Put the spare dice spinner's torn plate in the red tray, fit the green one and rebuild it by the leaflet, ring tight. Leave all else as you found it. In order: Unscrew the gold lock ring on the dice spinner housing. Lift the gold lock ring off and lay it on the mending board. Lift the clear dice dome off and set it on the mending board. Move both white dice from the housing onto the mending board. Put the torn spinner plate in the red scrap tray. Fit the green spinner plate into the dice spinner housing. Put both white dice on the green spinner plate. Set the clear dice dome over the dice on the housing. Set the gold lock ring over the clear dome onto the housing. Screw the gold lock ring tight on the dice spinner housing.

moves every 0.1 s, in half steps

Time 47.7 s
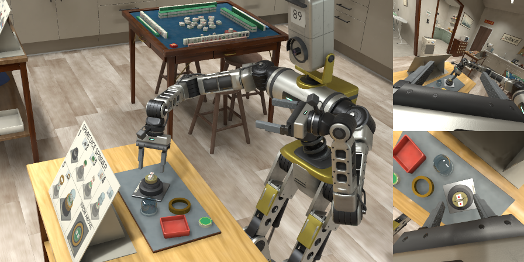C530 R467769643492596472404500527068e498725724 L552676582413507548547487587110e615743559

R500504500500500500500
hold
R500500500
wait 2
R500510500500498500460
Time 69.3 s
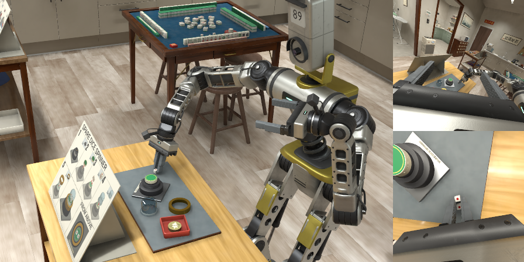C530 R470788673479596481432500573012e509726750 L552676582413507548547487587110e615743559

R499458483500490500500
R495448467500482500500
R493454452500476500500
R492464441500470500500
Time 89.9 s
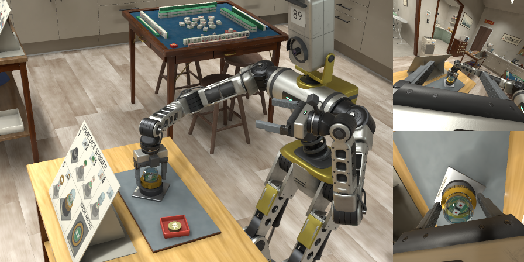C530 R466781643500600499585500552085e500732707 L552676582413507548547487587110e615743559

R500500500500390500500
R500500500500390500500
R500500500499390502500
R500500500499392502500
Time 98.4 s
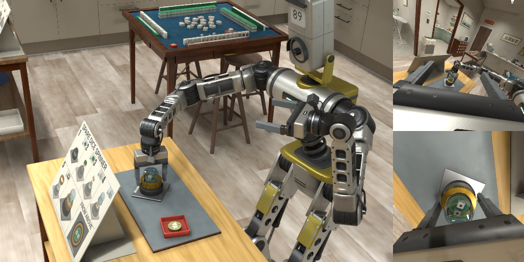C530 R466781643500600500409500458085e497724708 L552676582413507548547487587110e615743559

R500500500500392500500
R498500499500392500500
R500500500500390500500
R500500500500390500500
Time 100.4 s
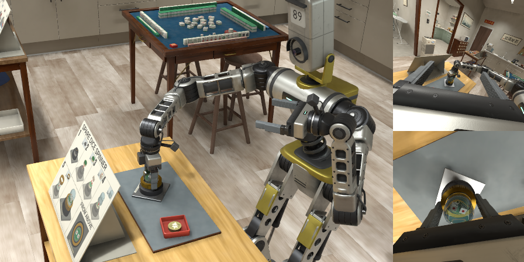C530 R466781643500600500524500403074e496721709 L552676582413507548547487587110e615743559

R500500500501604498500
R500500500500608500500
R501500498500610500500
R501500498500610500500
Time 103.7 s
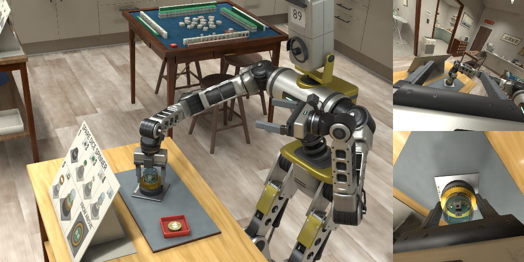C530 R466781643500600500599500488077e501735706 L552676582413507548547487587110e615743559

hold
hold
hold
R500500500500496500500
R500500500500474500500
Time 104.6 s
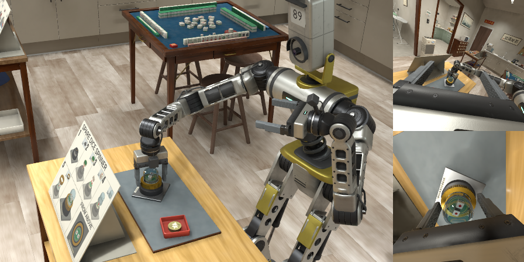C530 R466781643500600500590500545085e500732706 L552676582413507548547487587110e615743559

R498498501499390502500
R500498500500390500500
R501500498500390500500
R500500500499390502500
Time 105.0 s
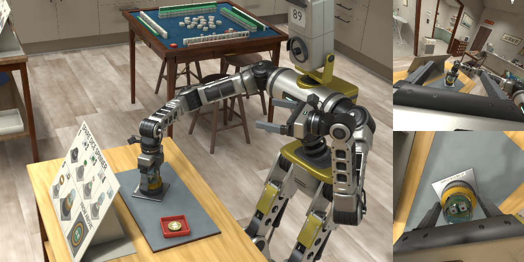C530 R466781643500600500527500596085e499729707 L552676582413507548547487587110e615743559

R500500500499392502500
R500500500500392500500
R500500500500390500500
R500500500500390500500
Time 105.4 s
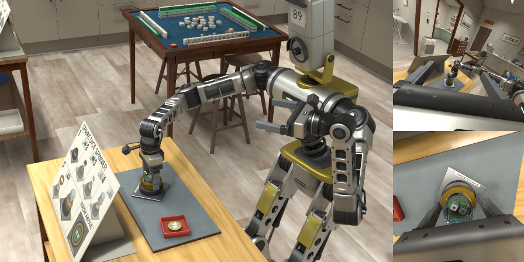C530 R466781643500600500448500585085e498727708 L552676582413507548547487587110e615743559

R500500500500390500500
R500500500500390500500
R500500500499392502500
R500500500499392502500
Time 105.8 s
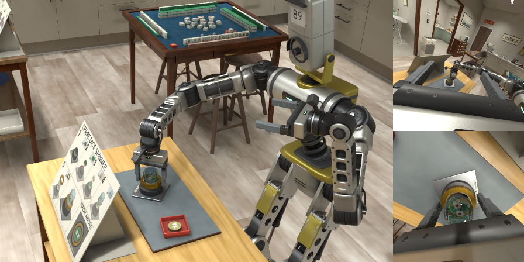C530 R466781643500600500402500519085e497725708 L552676582413507548547487587110e615743559

R500500500500390500500
R500500500500390500500
R500500500500390500500
R500500500500390500500
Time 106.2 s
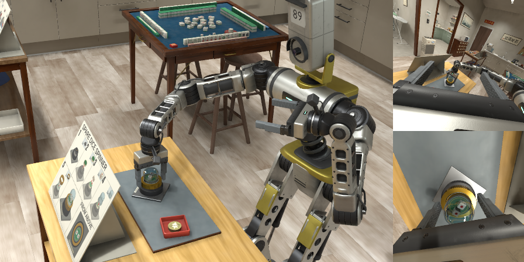C530 R466781643500600500420500440085e497723708 L552676582413507548547487587110e615743559

R498500499500392500500
R500500500500392500500
R500500500500390500500
R500500500500390500500
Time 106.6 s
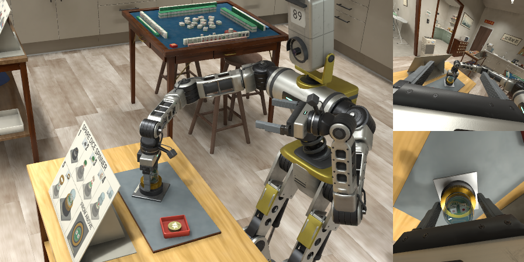C530 R466781643500600500490500401085e496721708 L552676582413507548547487587110e615743559

R500500500500394500500
R500500500500410500500
R500500500500430500500
R500500500500460500500
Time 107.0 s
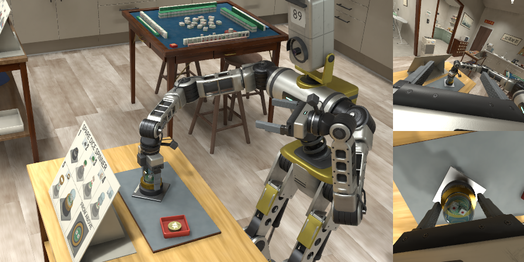C530 R466781643500600500555500416085e496720708 L552676582413507548547487587110e615743559

hold
hold
R500500500500500500478
hold
hold
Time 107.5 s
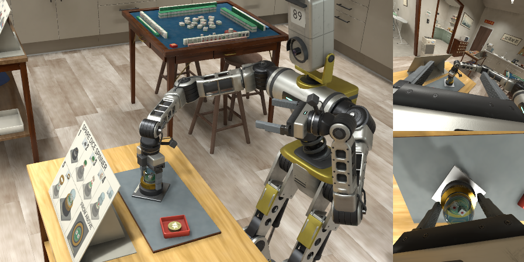C530 R466781643500600500560500420085e496720708 L552676582413507548547487587110e615743559

hold
hold
hold
R500500500500506500500
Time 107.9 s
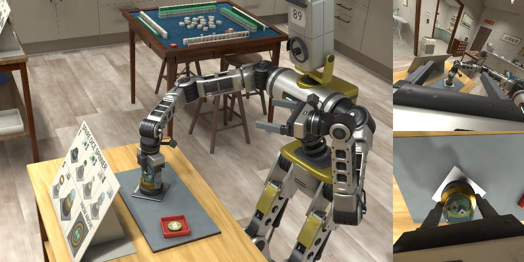C530 R466781643500600500559500419075e496720708 L552676582413507548547487587110e615743559

R500500500500528500500
R500500500500556500500
R500500500500582500500
R500500500500600500500
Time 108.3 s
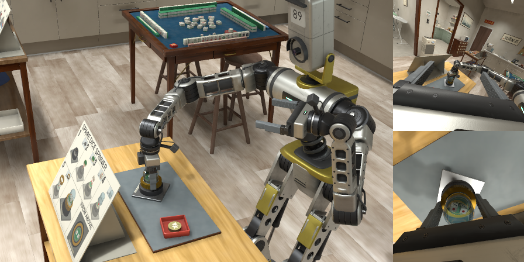C530 R466781643500600500515500401075e496721708 L552676582413507548547487587110e615743559

R500500500500608500500
R500500500500610500500
R501500498500610500500
R501500498500610500500
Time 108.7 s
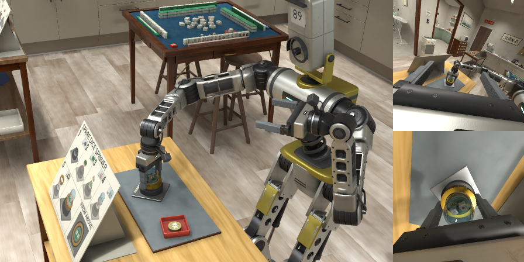C530 R466781643500600500437500422075e496722708 L552676582413507548547487587110e615743559

R501500498501610498500e504512499
R501500498499610498500
R501500498499610498500
R501500498501610498500
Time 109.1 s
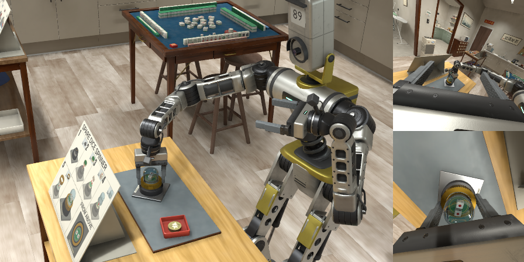C530 R466781643499600500400499494075e497725708 L552676582413507548547487587110e615743559

R501500498501610498500
R501500498499610498500
R501500498499610498500
R499500498499610498500
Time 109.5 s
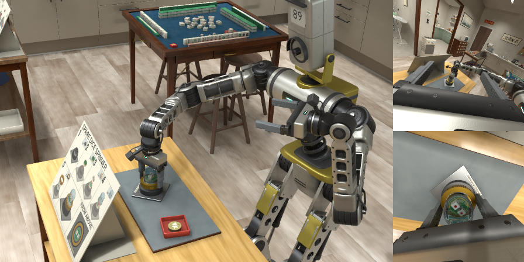C530 R466782643500600501428499569075e498726708 L552676582413507548547487587110e615743559

R499500498498610499500
R499500498498610499500
R498500499498610499500
R498500499498608499500
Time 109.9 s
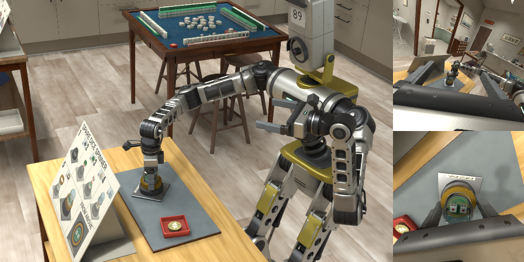C530 R466782643500600501503499600074e498728707 L552676582413507548547487587110e615743559

R498500499498592499500e506516500
R498500499498570499500
R498500499498540501500
R498500499499514502500
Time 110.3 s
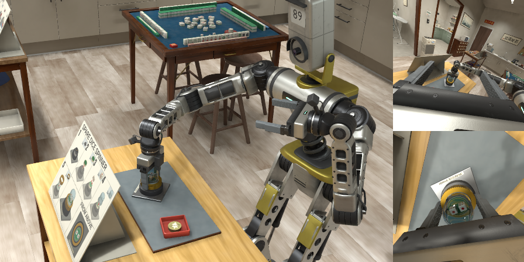C530 R466782643501600500544499590075e499731707 L552676582413507548547487587110e615743559

hold
hold
R498502499499504502500
R498506499499512502500
R498508499498516501500
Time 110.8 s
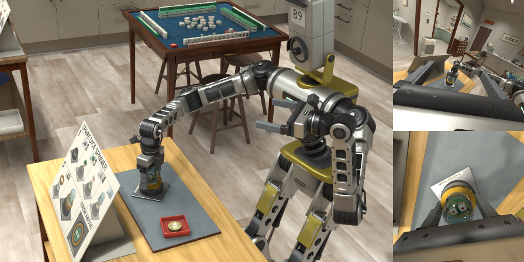C530 R466782643500600500548499588074e499731707 L552676582413507548547487587110e615743559

R498510499498518501500
R498512499500518500500
R498510499500518500500
R500510500500518500500
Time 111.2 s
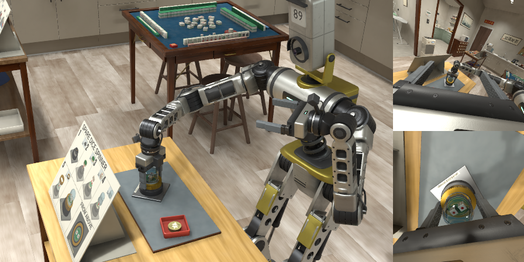C530 R466782643500600500559500580074e499731707 L552676582413507548547487587110e615743559

R500510500500520500500
R500510500500520500500
R500510500500520500500
R500510500500520500500
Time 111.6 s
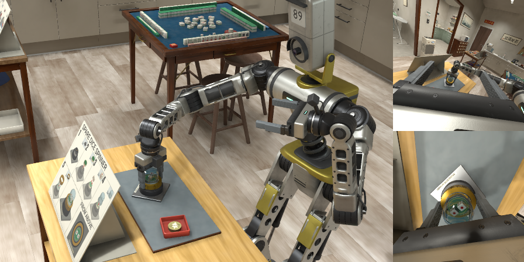C530 R466782643500600500569500572074e500732707 L552676582413507548547487587110e615743559

R500508500500516500500
R500508500500512500500
R500500500500498500500
hold
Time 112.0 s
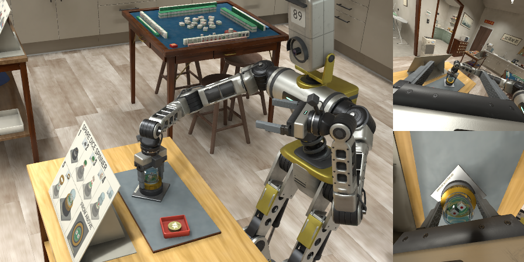C530 R466782643500600500572500569074e500732707 L552676582413507548547487587110e615743559

R500502500500498500500
hold
hold
R500502500500498500518
hold
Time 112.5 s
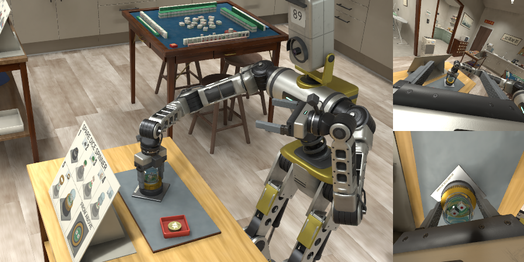C530 R466782643500600500572500570092e500732707 L552676582413507548547487587110e615743559

R500500500
R500500500500500500500
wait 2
R500486500
R500470500
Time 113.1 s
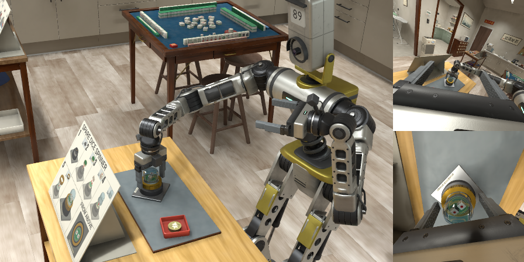C530 R466780643500600500572500570092e499731707 L552676582413507548547487587110e615743559

R500448500
R502430501
R507422504499496504500
R514424510498492508500e489466524
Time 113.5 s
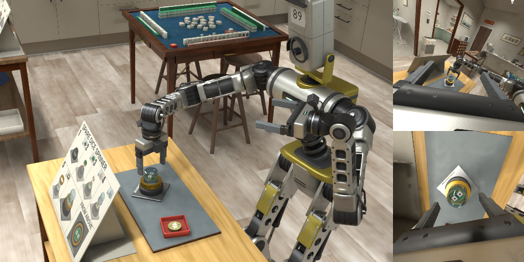C530 R467765644498600499570502571092e498726707 L552677582413507548547487587110e615743559

R527440520494486513500e491470547
R541458531491478518500e497484568
R548470535490474520500
R550476535492474521500
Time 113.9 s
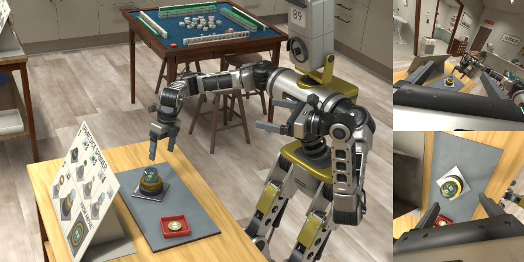C530 R476756650485598491556516581092e497722721 L552676582413507548547487587110e615743559

R547478530492476521500
R542480527493478517500
R529486521495482511500
R519492512496488507500
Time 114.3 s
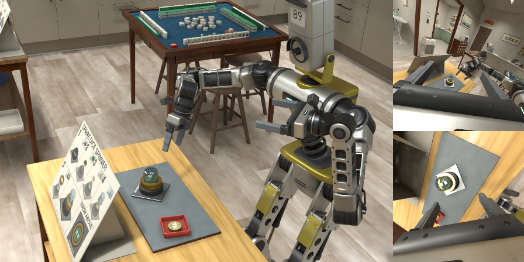C530 R484752655475595484541526587092e499721732 L552676582413507548547487587110e615743559

R509496505
hold
hold
hold
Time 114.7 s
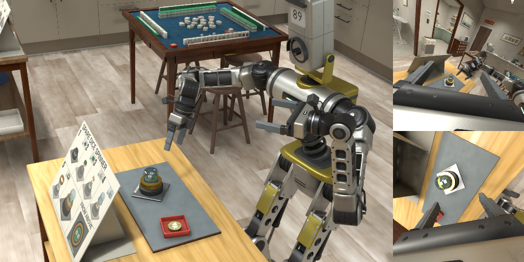C530 R485751656475595483540527588092e499721734 L552676582413507548547487587110e615743559

hold
hold
hold
hold
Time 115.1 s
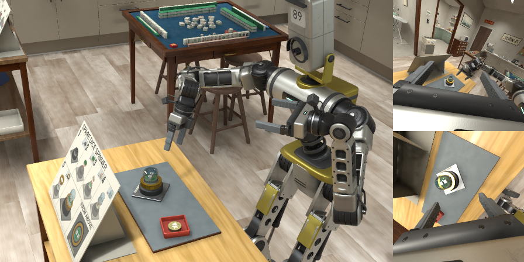C530 R485751656475595483540526588092e499721734 L552676582413507548547487587110e615743559

hold
hold
hold
hold
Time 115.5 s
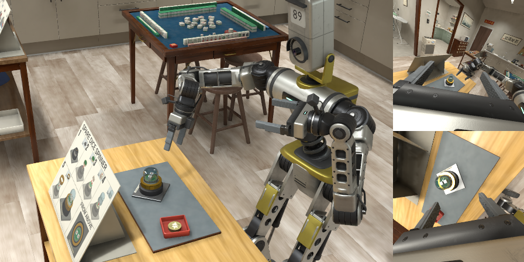C530 R485751656475595483540526588092e499721734 L552676582413507548547487587110e615743559

done
